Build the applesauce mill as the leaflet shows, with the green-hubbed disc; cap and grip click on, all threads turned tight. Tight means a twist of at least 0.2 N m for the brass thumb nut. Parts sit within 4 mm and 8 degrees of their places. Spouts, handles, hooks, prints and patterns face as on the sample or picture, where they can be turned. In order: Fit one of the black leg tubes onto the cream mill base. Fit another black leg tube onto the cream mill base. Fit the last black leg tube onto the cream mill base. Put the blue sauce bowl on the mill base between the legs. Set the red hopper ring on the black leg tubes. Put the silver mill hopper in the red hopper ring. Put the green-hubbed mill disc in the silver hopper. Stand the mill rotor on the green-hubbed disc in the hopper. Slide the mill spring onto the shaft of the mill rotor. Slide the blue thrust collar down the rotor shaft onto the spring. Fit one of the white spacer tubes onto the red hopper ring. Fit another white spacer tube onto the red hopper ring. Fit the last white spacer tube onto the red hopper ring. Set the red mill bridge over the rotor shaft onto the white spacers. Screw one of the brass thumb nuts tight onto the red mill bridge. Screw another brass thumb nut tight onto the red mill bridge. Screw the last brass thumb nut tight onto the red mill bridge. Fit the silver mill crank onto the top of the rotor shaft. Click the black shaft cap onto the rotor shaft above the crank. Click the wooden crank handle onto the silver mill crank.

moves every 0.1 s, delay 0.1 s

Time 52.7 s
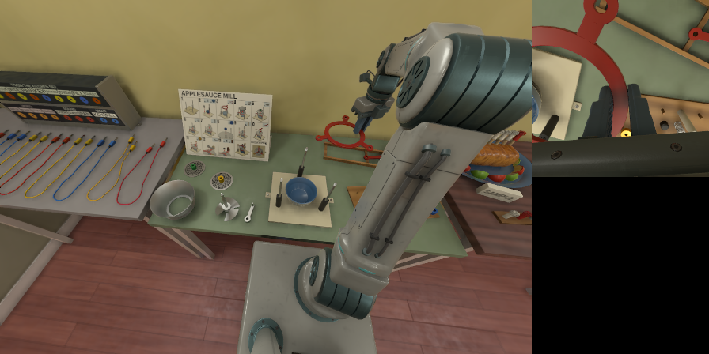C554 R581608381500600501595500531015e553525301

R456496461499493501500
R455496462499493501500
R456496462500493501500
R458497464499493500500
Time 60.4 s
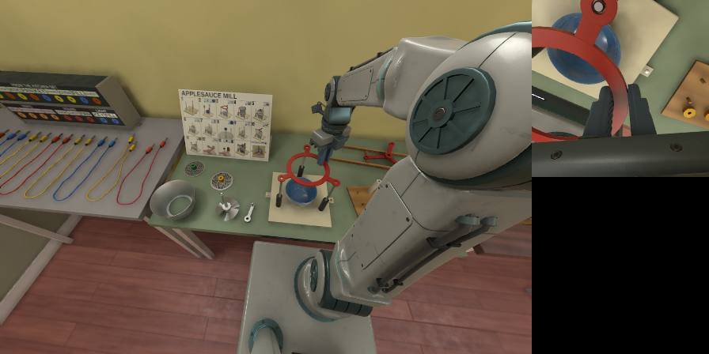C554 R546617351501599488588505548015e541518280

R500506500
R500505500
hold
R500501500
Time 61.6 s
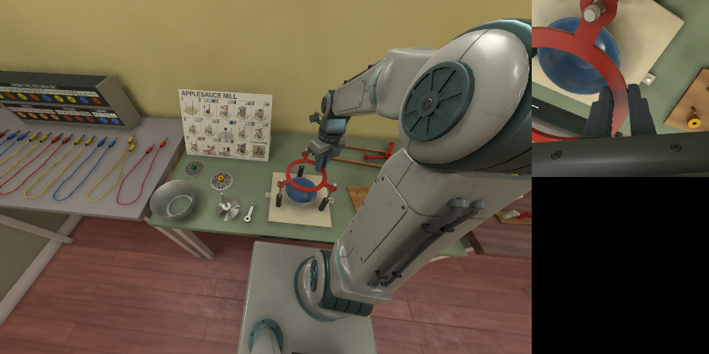C554 R546625351501599488588505547015e542519284

R500528499
R500527500
R500522500
R500517500
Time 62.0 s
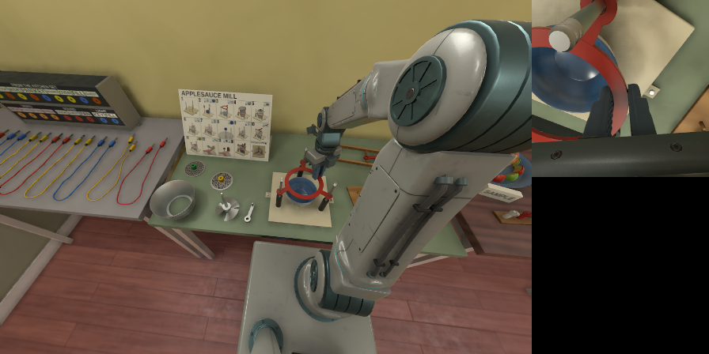C554 R546637351502599488588504547015e543521291

R500511500
R500506500
R500502500
hold
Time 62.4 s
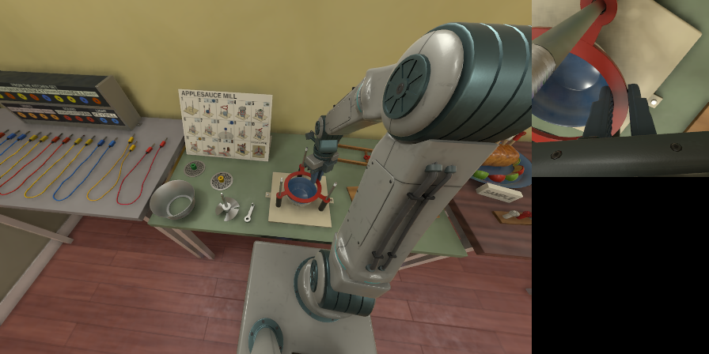C554 R546642351501599488588504547015e544522295

hold
R500501500500500500520
hold
hold
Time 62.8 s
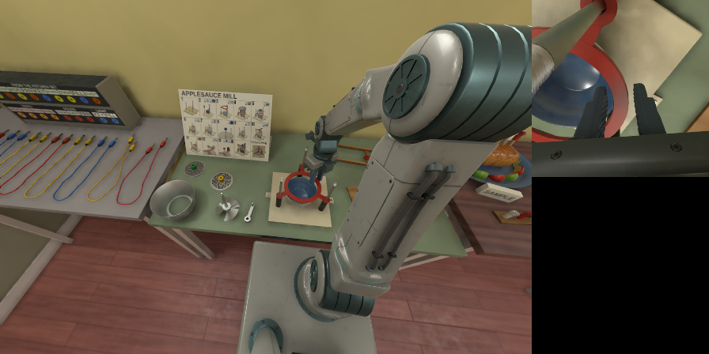C554 R546643351502599488588504547035e544522295

hold
R500499500
R500494500
R499488500
R497477499
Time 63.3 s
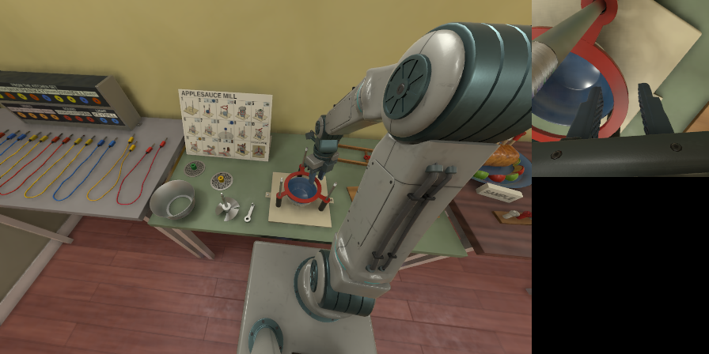C554 R546641351501599488588504547035e544522294

R492468499500500501500
R478465498499500502500
R463470497499501504493
R450483496499501505500
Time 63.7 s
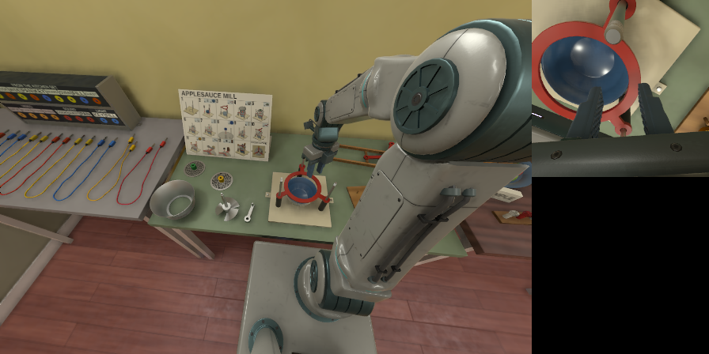C554 R540629350500599488588506547032e542520287

R444495496499502505500
R440502496499502506500
R439505496499502506500
R440505495499501506500
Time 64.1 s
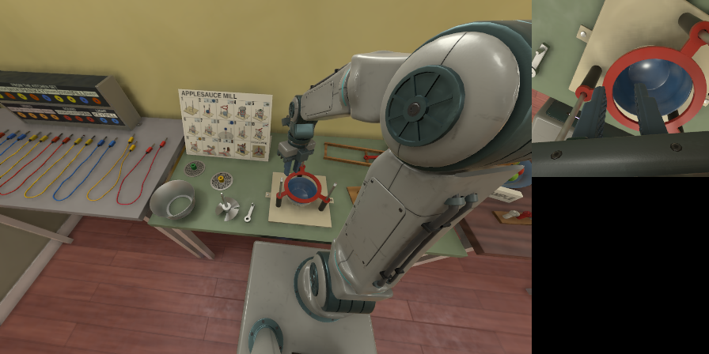C554 R517627348492599486588513545028e539519285

R440505495499501506500
R440505495499502506500
R440504495499502506500
R440505496499502506500
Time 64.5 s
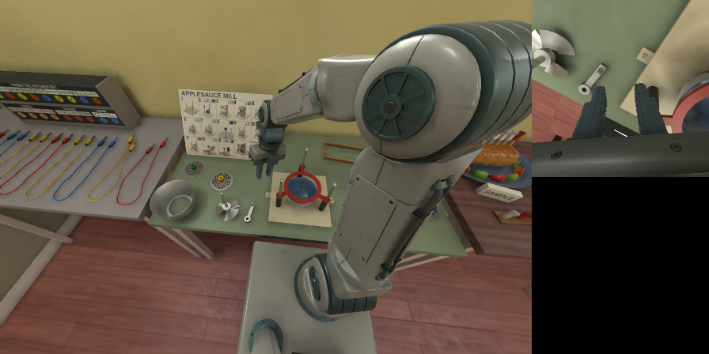C554 R492629346484598485588521542028e535520290

R440505496499501507500
R440505495499501507500
R441504496500502506500
R441504496500502506500
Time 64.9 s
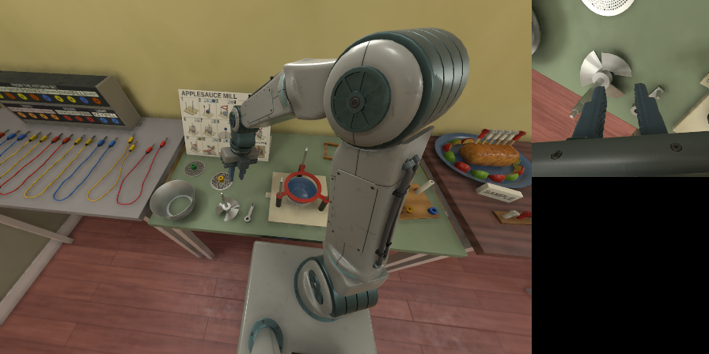C554 R468631344476596484587529540028e529523297

R441504496499501506500
R441505495499501506500
R443505496499501506500
R451508496500501505500
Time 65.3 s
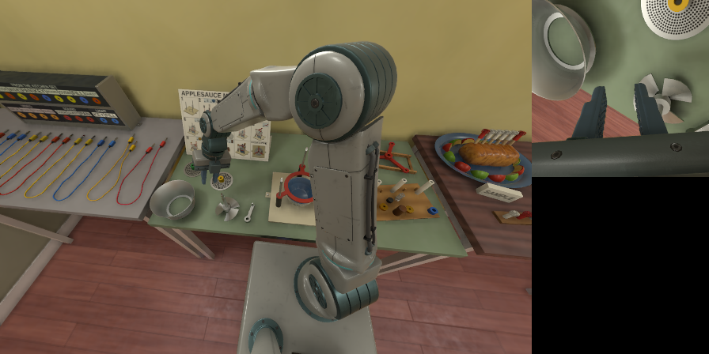C554 R441633342468593483585536538028e518530307

R463511498500501504500
R479513499500501503500
R492512500
R499507500
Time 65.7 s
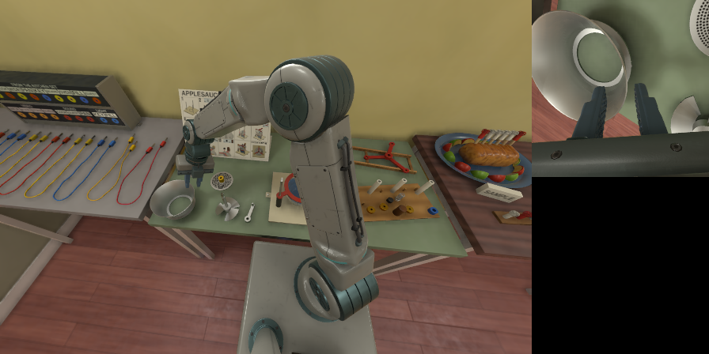C554 R431637341464592483584540537028e513533311

hold
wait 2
R500500500
R500501500
R501504500
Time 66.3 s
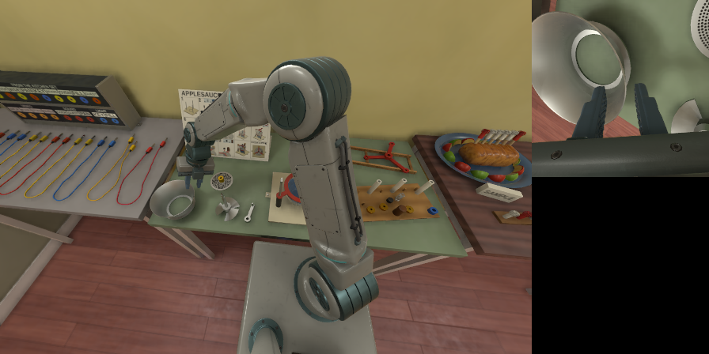C554 R430639341464592483584540537028e513534312

R501507501
R498513500
R495518498
R493519496501500500500
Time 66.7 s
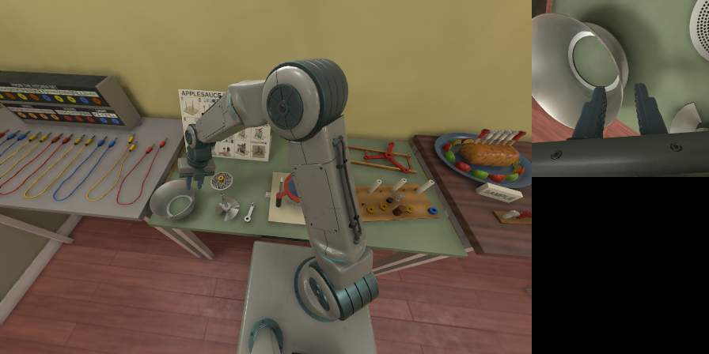C554 R430641341464592483584540537028e512535313

R494516497
R496510498
R498506499
hold
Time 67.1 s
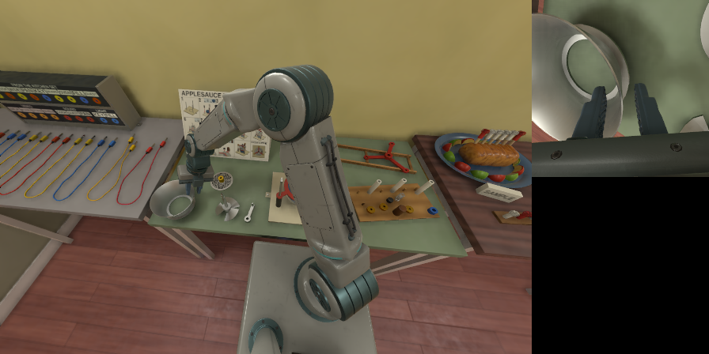C554 R428648340464592484584540537028e509538315

R500501500
R500500500500500500473
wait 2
R501500500
hold
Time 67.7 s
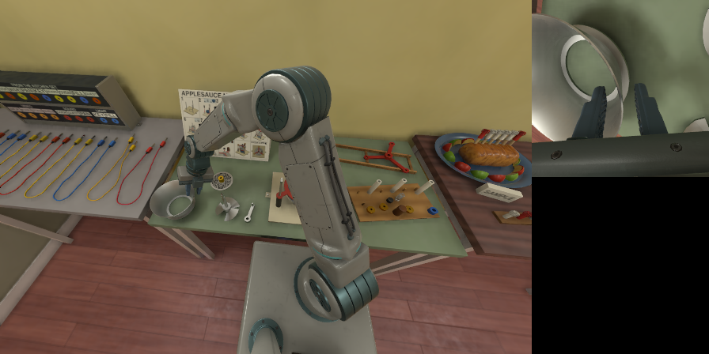C554 R427649340464592484584540537028e508539316

hold
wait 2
R500500500
hold
hold
